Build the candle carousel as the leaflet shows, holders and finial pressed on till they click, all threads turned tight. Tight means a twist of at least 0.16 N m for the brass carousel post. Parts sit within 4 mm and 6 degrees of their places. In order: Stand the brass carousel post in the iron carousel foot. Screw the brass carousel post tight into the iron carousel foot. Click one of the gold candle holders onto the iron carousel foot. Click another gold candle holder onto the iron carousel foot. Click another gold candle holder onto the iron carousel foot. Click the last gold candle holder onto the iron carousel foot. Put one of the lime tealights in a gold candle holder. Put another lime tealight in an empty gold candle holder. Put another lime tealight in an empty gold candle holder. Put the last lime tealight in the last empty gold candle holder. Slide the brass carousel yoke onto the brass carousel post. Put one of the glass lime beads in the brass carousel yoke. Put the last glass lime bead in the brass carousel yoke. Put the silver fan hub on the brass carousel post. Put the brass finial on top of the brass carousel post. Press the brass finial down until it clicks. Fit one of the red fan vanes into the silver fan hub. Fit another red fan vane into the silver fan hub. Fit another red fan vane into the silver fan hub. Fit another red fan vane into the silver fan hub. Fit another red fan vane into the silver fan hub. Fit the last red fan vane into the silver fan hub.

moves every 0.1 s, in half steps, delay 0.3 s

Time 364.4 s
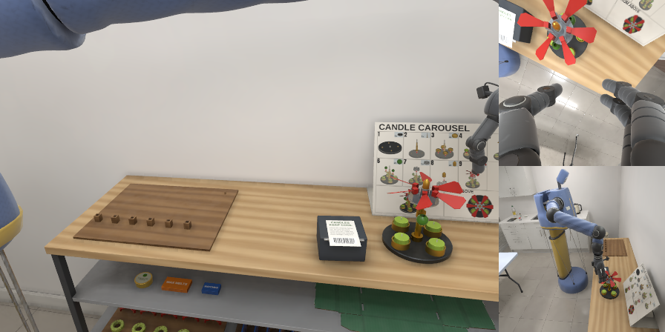C524 R632586432500600500597500524070t500453677i515545678m485546678e552480358

R496480500t500512500i500488500m500488500e496494521
R489470509501500497500t500512500m500488500
R470482533502500492500t500513500i500488500m500488500
R451506557503502485500t500513500i500488500m500487500
R441534576504500482500t500506500i500489500m500489500
R440554581504500482500t500506500i500495500m500494500
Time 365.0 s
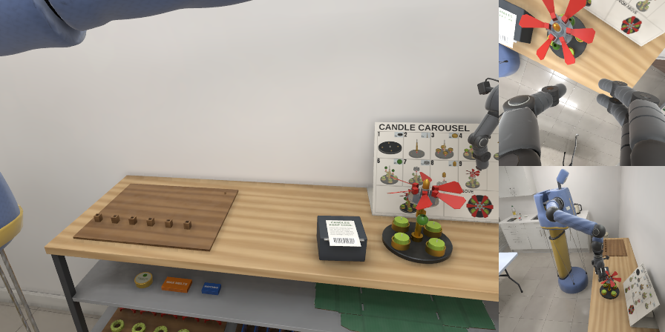C524 R631583434502600501597498524048t500464677i515535678m485535678e552477356

R454568562504500486500t500502499i500500499m500499499e500530525
R468574538504500491500t500505499i500498500m500497499e500532525
R484560516t500501500m500498500e500530521
R494538501t500502500i500499500m500498500
R498516497t500505499i500497499m500496499
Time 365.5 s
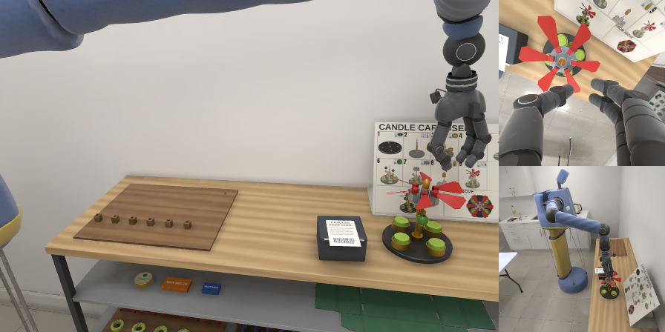C524 R619597452516599503596484523027t500475676i515525677m485524678e552482358

Rt500499500i500499500m500501500
Rm500501500
hold
R496498500
R496504497
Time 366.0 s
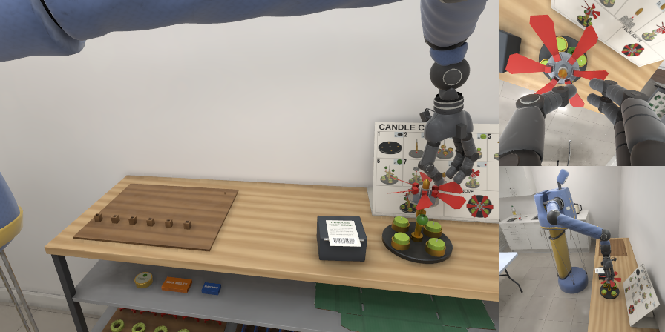C524 R618605453517598504596483523021t500478676i515522677m485521678e553485358

R496510497
R496512497
R497510499
R497508499
R496506497
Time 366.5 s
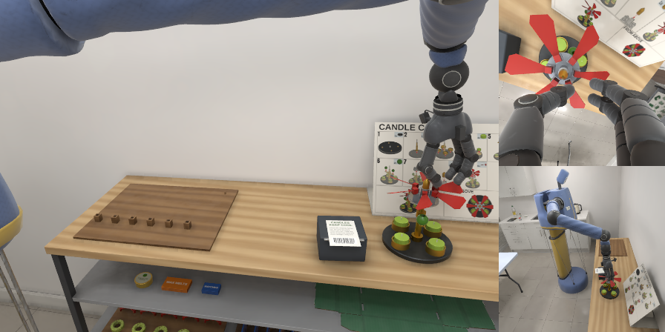C524 R618607453517599504596483523024t500476676i515522678m485522678e553486358

R497500499
hold
R500498500
hold
Rt500499501
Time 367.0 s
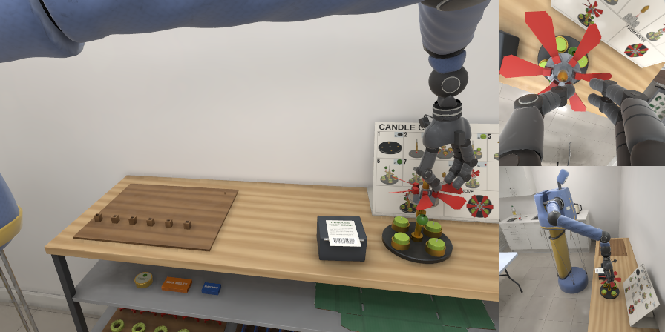C524 R618609453517599504596483523023t500476676i515522678m485522678e553487359

R497498499
hold
hold
hold
R500498500
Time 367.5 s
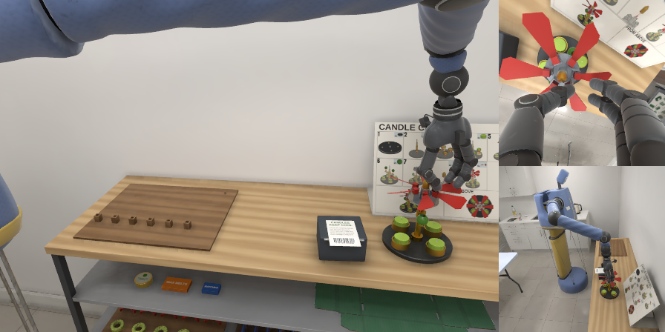C524 R618609453516599504596483523023t500477676i515522678m485522678e553487359

hold
R497494499
R497492499
R497486499
R496474497
R496462497
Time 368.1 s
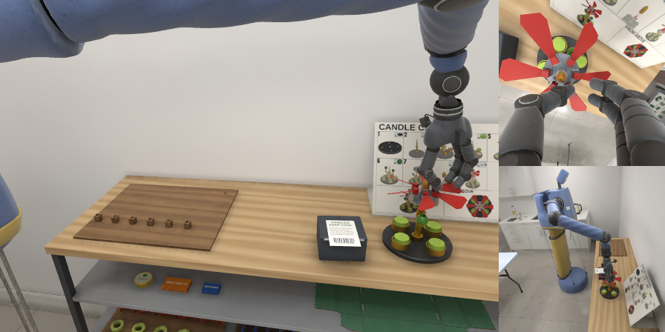C524 R618608453516599504596483523024t500476677i515522678m485522678e553487360

R496462497
R495468498
R496480500
hold
hold
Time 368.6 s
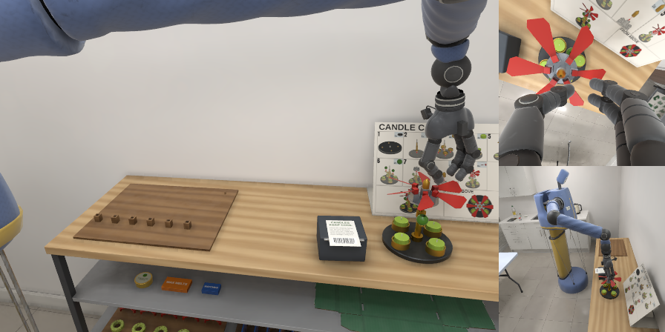C524 R618602453517598504596483523024t500476677i515522678m485522678e553484357

hold
R498484497498500505500t500496499i500504500m500504500e496494525
R499470494497500511500t500488499i500513500m500513500
R508452486496500518500t500480500i500521500m500521500
R517444472495500524500t500482500i500519500m500519500
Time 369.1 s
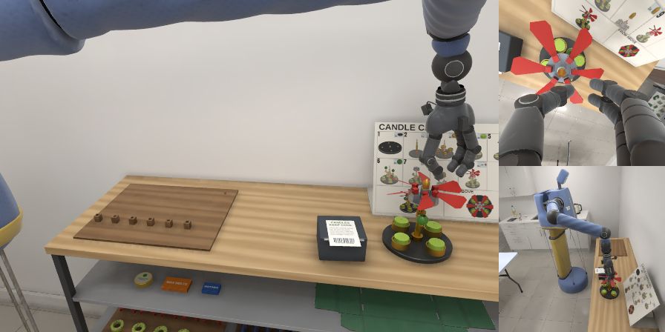C524 R618600453516599504596483523025t500475677i515522678m485522678e552483359

R533452448495500516500
R545466429498500508500
R543476426
R536484437498500501500
R525488454e498504517
